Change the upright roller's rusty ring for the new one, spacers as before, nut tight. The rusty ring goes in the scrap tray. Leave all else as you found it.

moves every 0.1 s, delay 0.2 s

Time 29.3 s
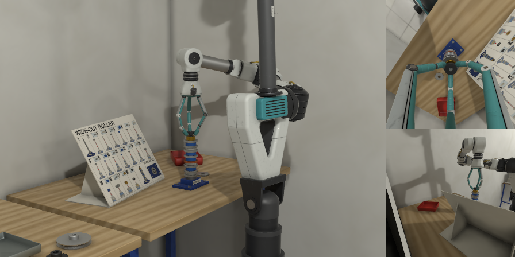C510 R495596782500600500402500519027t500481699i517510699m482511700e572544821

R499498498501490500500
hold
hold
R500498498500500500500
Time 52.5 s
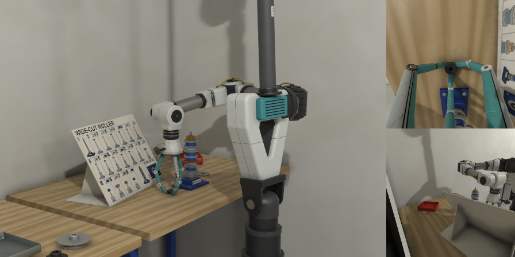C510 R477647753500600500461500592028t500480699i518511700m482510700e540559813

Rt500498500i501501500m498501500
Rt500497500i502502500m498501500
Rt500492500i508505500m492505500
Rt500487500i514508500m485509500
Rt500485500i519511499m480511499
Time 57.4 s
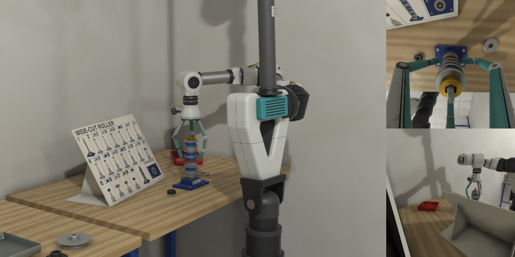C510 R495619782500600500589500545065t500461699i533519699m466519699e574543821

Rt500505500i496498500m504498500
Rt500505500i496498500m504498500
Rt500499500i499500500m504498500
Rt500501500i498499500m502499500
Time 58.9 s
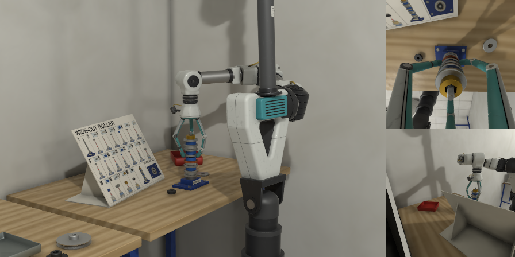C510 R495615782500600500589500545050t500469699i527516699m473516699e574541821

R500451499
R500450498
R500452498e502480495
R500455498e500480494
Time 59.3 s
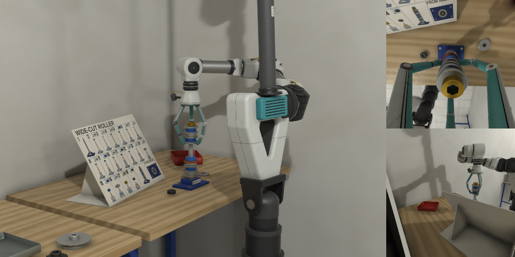C510 R495601782500600500589501545050t500469699i527516699m473516699e575536820

R498462494e497484495
R494470488e493486495
R488479479
R481486470
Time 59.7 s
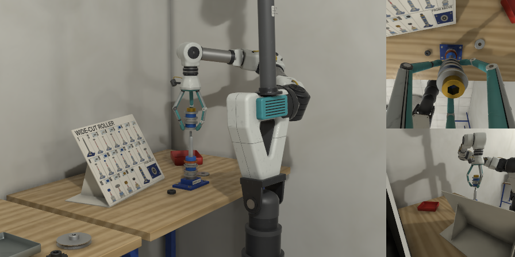C510 R495589781500600500589501545050t500469699i527517699m473516699e574530818

R476493462
R474499457
R474508456
R475516458e464499490
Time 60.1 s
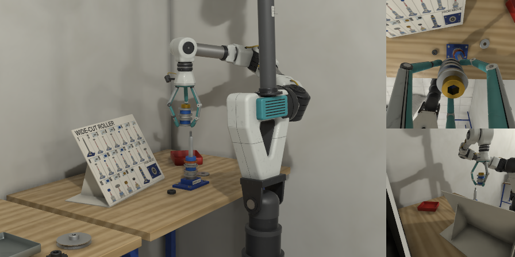C510 R488586770500600500589500545050t500469699i527516699m473516699e563526815

R477525463e466505491
R481532469i474483491m526484492e471509493
R486539476e477516497
R490542482e483519500
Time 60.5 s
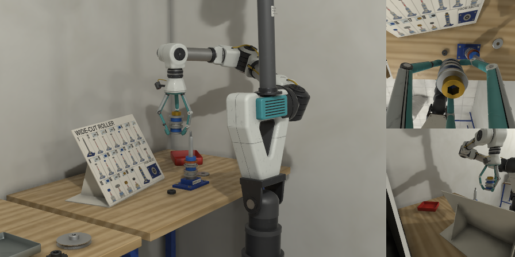C510 R480594758500600500589500545049t500469699i527516699m473516699e550527811

R495539488e488519501
R498533493e493517502
R499523496e497511502
R500514497
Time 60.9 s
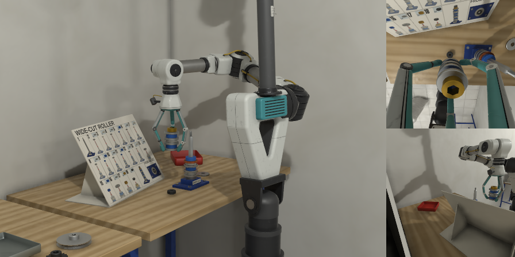C510 R477608754500600500589500545049t500469699i527516699m473516699e545532811

R500506498
hold
hold
hold
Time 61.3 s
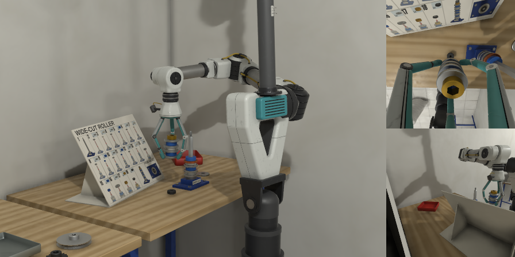C510 R477613753500600500589500545049t500469699i527516699m473516700e544534811

hold
R500501498
R500507498
R500518498
R500528498
R499539498
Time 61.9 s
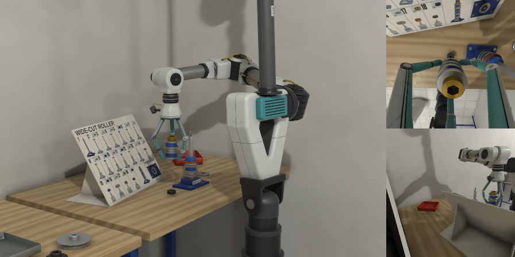C510 R477615753500600499589500545049t500469699i527516699m473516699e544536811

R499547498
R499550498
R500548498
R500539499
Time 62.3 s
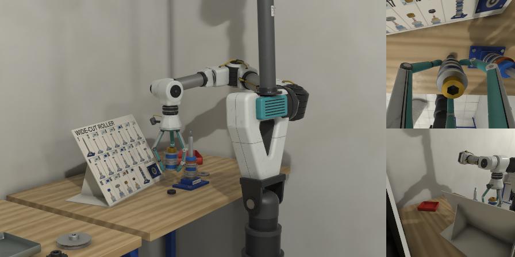C510 R477629753500600500589500545049t500469699i527516699m473516700e541544812

R500529498
R500518499i475482491m527485491e497509499
R500511498e499505500
R500505499e500502500
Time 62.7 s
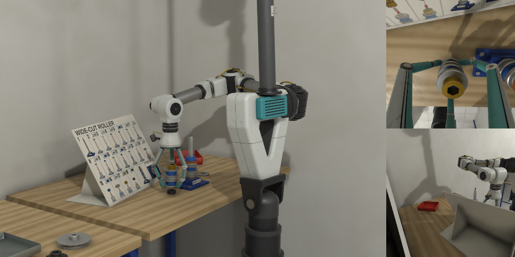C510 R476642753500600499589500545049t500469699i527516699m473516700e539551812

hold
hold
R500497499
hold
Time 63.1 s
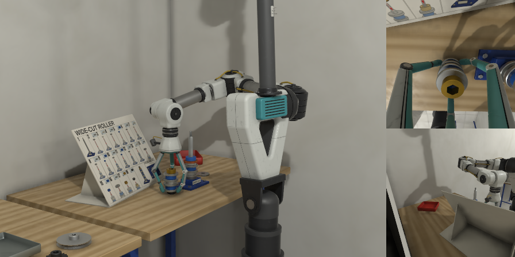C510 R476645753500600500589500545049t500469699i528516699m474516699e539551812

Rt500520495i473484491m525484491
hold
hold
hold
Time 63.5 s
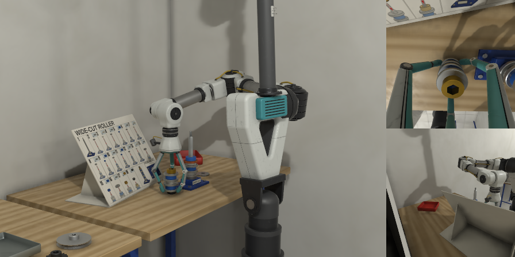C510 R476645753500600500589500545049t500469699i528516699m473516699e539551812

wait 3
R500499498t500511498i485491496m515491496
Rt500501500i499499500m501499500
Rt500499500i501500500m499500500
Rt500499500i501501500m499501500
Rt500498500i501501500m499501500
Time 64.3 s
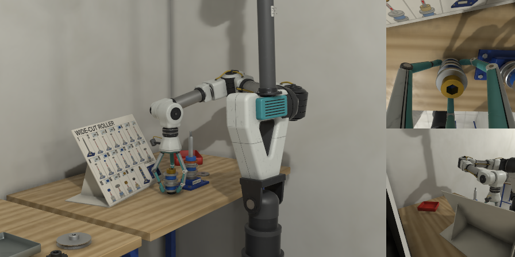C510 R476645753500600500589500545053t500467699i529517700m472516700e539551812

Rt500498500i502501500m498501500
Rt500494500i504502500m495503500
Rt500496500m495502500
Rt500497500
hold
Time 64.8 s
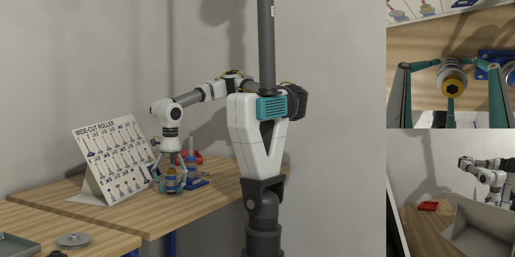C510 R476645753500600500589500545063t500462699i533519700m467519700e539551812

hold
R501500499
hold
R500496498
R500486498
R500469498
R500453499
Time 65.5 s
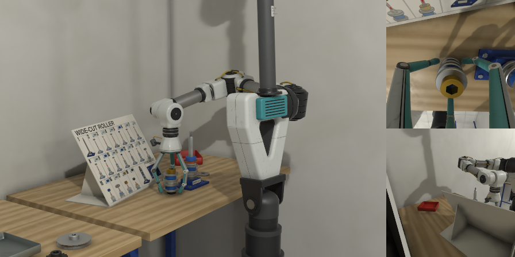C510 R476644753500600500589500545065t500461699i534520700m466519700e539550812

R500439499
R500431499
R501428501e512464497
R504428504
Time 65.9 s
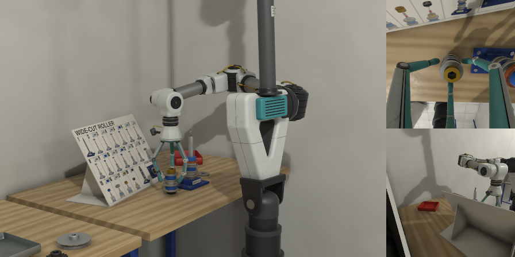C510 R476629753499600500589501545065t500461699i534520700m466519700e542542812

R507428509
R512432516
R518437526
R525448536
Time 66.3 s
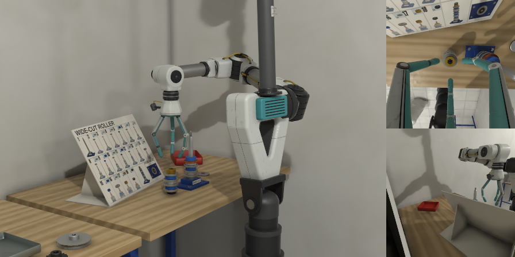C510 R478605755499600500589501545065t500461699i534520700m466519700e548530812

R532461546e551493512
R535477550e554501513
R534492550
R528508541
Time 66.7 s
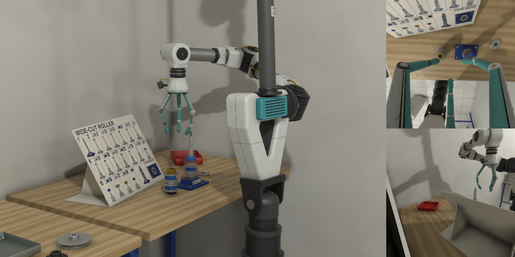C510 R486589768499600499589501545065t500461699i534520700m466519700e564527815

R518524526
R509539512501500499500
R503551503
R500558499e503525507
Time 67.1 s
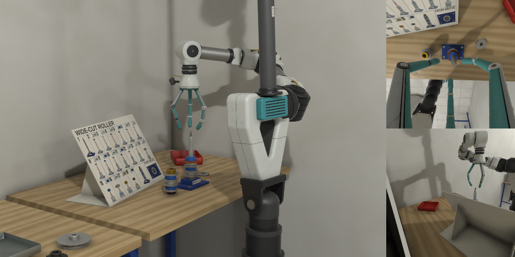C510 R495592782499600499589501545065t500461699i534520700m466519700e575533819

R500560499e502525506
R500553499
R501541498
R501527498
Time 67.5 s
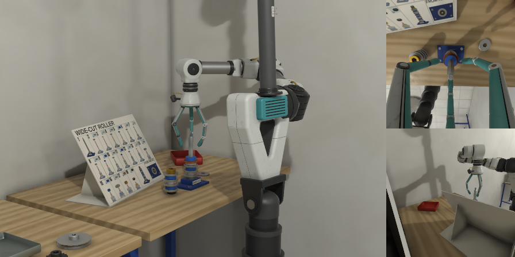C510 R495611782500600500589500545065t500461699i534520700m466519700e574540821

R500514498
hold
hold
hold
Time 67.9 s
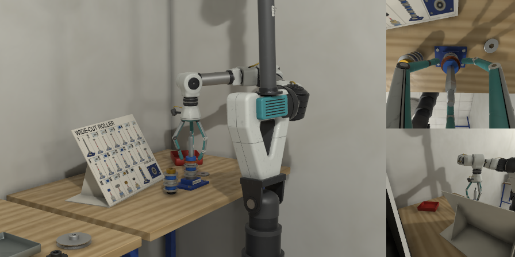C510 R495620782500600500589500545065t500461699i534520700m466519700e574544822

hold
Rt500505500i496497500m505498500
hold
Rt500505500i495497500m505497500
Rt500505500i495498500m505497500
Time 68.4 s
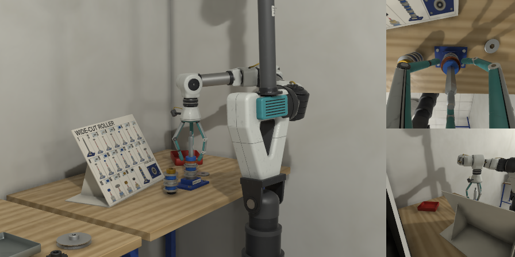C510 R495621782500600500589500545057t500465699i531518700m470518700e574544822

Ri495498500m505497500
Rt500505500i495497500m505497500
Rt500504500i495497500m505497500
Rt500504500i495497500m505497500
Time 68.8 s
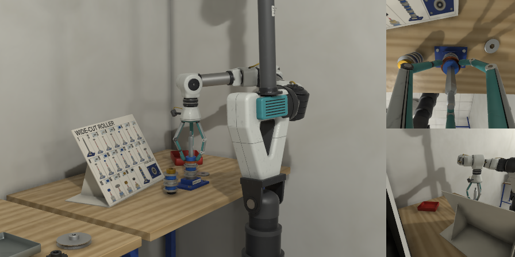C510 R495621782500600500589500545045t500471699i525515700m476514700e574544822

Rt500504500i495497500m505497500
Rt500501500i498499499m502499499
Rt500506498i491495497m509495497
Rt500512496i483490494m517490494
Rt500517495i478487492m522487492
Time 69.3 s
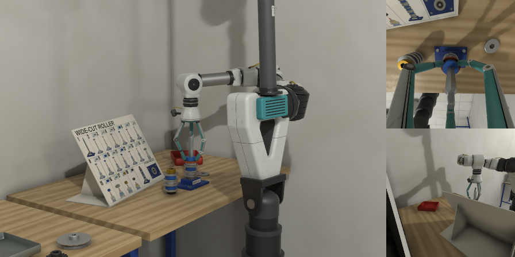C510 R495621782500600500589500545038t500474699i522513700m478513700e574544822

hold
Rt500515496m522488492
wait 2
R500498498
R500495499
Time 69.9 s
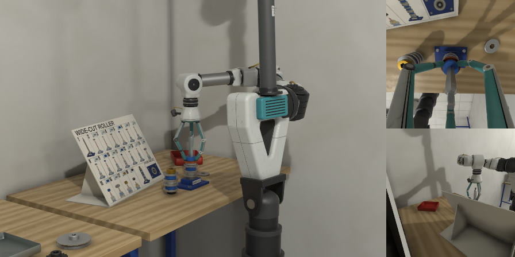C510 R495621782500600500589500545036t500475698i521512699m479512699e574544822

R500486499
R500475499
R500463498
R500453498
R500448498e503478495
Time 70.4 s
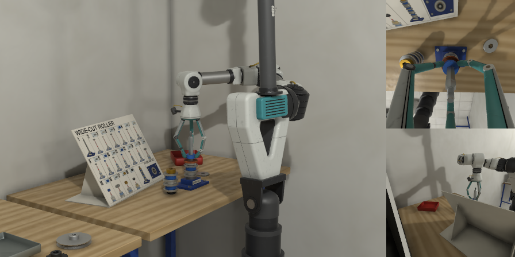C510 R495616782500600500589500545036t500475698i521512699m479512699e575541821

R500446498e503475494
R500447498
R500449500
R503457507
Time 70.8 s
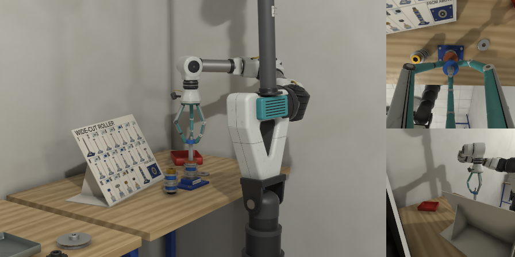C510 R495599782500600500589500545036t500475698i521512699m479512699e575533819

R506467517
R512480534
R517490548
R520501558
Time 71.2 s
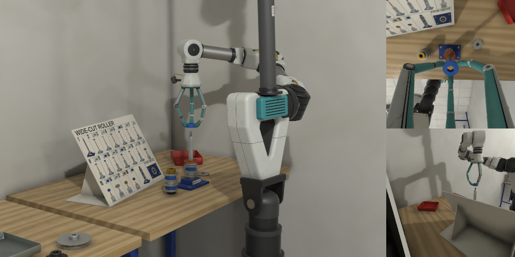C510 R496586786500600500589500545036t500475698i521512699m479512699e578530818

R522511562e536517504
R520525559e533518503
R519536553
R515549542
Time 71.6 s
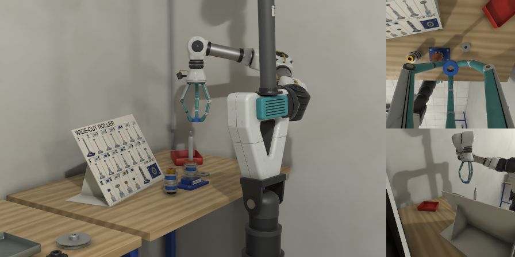C510 R502587805500600499589501545036t500475698i521512699m479512699e589535820

R511557532
R507559520i478489492
R504555511
R503542504
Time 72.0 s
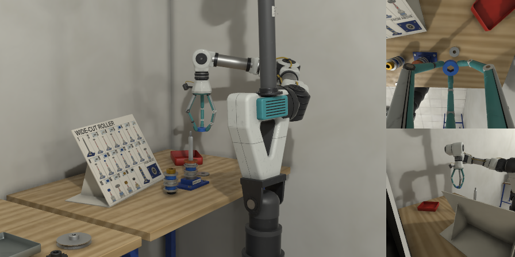C510 R507603820500600499589500545036t500475698i521512699m479512699e595543821

R501529501
R500515499
R500506498
hold
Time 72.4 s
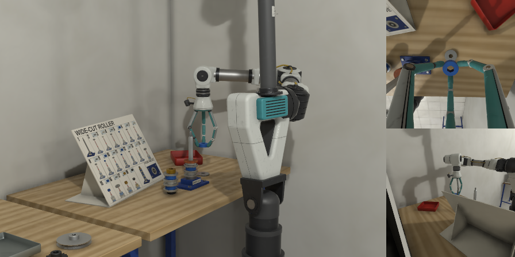C510 R508617822500600500589500545036t500475698i521513699m479512699e597548822

hold
hold
R500504499500495500500
R499510499500490500500
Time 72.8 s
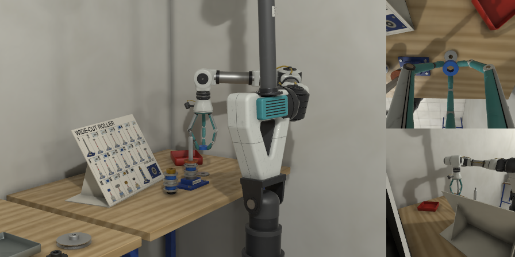C510 R508619822500600500589500545036t500475698i521513699m479512699e597548822

R500522499500485500500i479488493m523489492e500508501
R499533499500483500500e500511501
R500543499500481500500e501513501
R500546499500481500500
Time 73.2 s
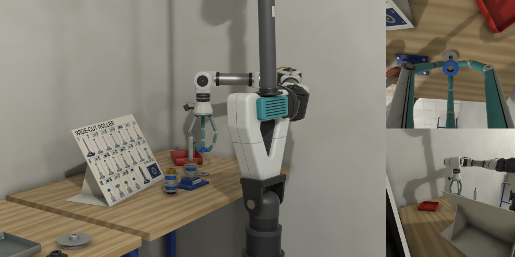C510 R508623822500600500584500555036t500475698i521513699m479512699e596550822

R500544499500482500500
R500538499500484500500
R500527499501489501500
R500517498
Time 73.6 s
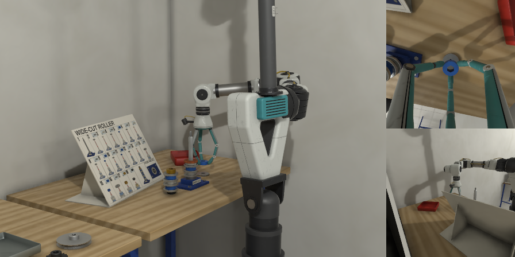C510 R508638822501600499570500571036t500475698i521513699m479512699e595555823

hold
R500503498
hold
hold
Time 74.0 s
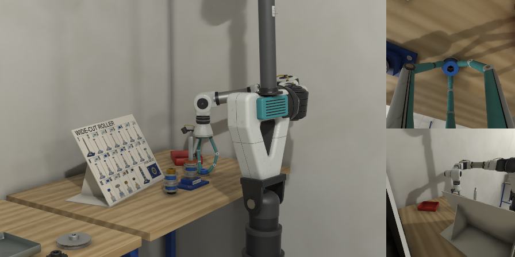C510 R508645822500600500565500576036t500475698i521513699m479512699e596557823

hold
Rt500511497i484491495m517492494
Rt500504499i494497498m506497498
Rt500499500i501500500m499500500
Rt500499500i501501500m499501500
Rt500498500i501501500m499501500
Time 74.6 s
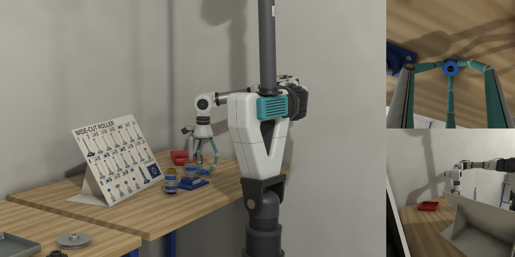C510 R508645822500600500565500576039t500474699i523513699m478513699e596557823

Rt500498500i501501500m498501500
Rt500494500i505503500m494503500
Rt500489500i510505500m490506500
Rt500490501i509505500m491505500
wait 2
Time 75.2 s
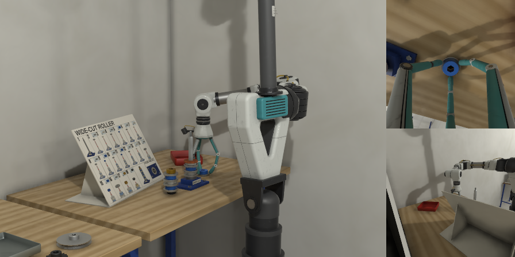C510 R508645822500600500565500576058t500464699i530518699m469518699e596557823

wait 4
R500498499
R500497499
R500492499
R500485498
R500470498500503500500
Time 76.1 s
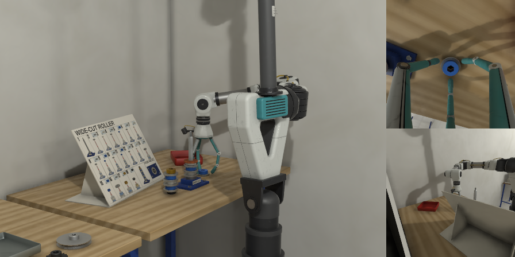C510 R508645822500600500565500576065t500461700i534520699m466520699e596557823

R499455497500505500500
R499442496500508500500
R498436493500509499500
R497433490500510499500
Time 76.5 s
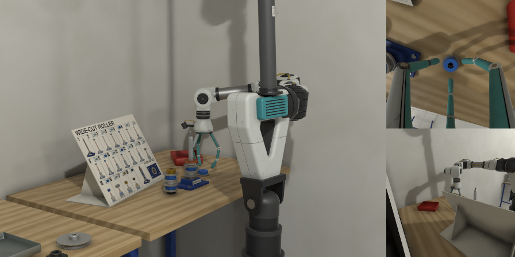C510 R508634822499600500568500574065t500461700i534520699m466520699e597553822

R496433486500511499500e495473497
R494433481500511500500
R492436475500511500500
R490440467500511500500
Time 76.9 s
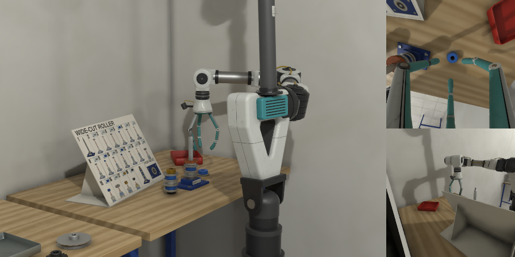C510 R507613819500600500576500565065t500461700i534520699m466520699e595545821

R487447459500511499500
R484456451500510499500
R482467444500510499500e472476495
R481480440500509500500
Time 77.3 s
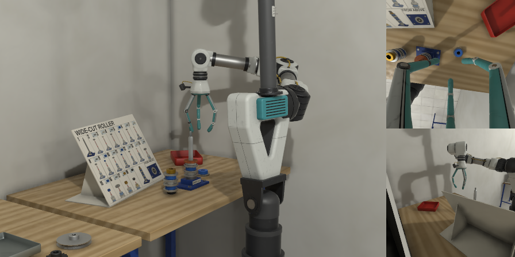C510 R503592806500600500584500554065t500461700i534520699m466520699e588536820

R482492440499509500500
R485505449
R489518463
R494533479
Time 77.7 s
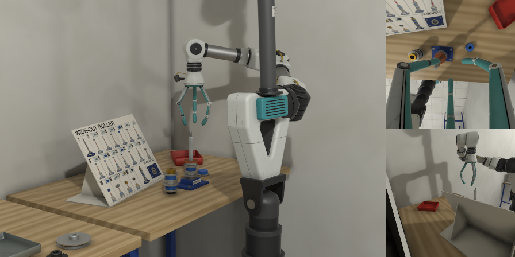C510 R497587789500600501589500546065t500461700i534520699m466520699e578530819

R498545490
R500553496e502522506
R500556498
R500556498
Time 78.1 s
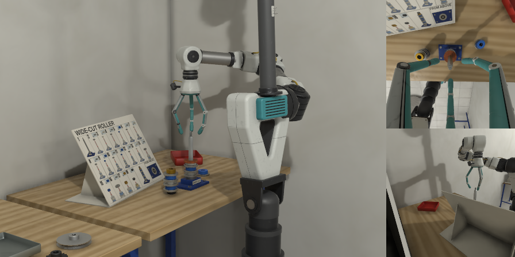C510 R495599782500600500589500545065t500461700i534520699m466520699e575535820

R500553498
R500543499
R500530498
R500516498
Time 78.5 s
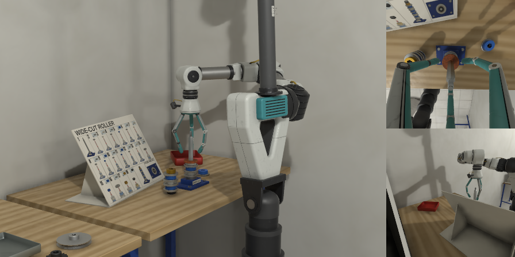C510 R495617782500600500589500545065t500461700i534520699m466520699e574543821

R500507498
hold
hold
hold
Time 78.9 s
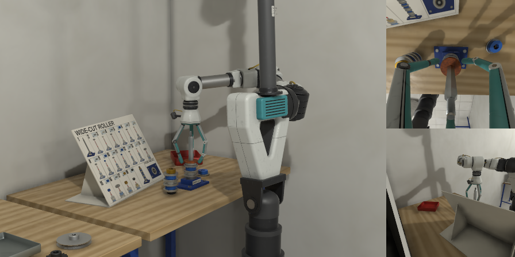C510 R495623782500600499589500545065t500461700i534520699m466520699e574545822

Rt500503500i498498500m502499500
Rt500505500i496497500m504498500
Rt500505500
Rt500505500i496498500m504498500
Rt500505500i496498500m504497500
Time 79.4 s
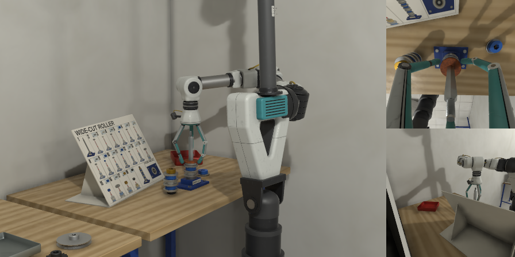C510 R495624782500600499589500545057t500465700i530517699m469518699e574545822

Rt500505500i496498500m504497500
Rt500502500i498499500m501499500
Rt500508498i491494498m509495498
Rt500514496i483489495m517490495
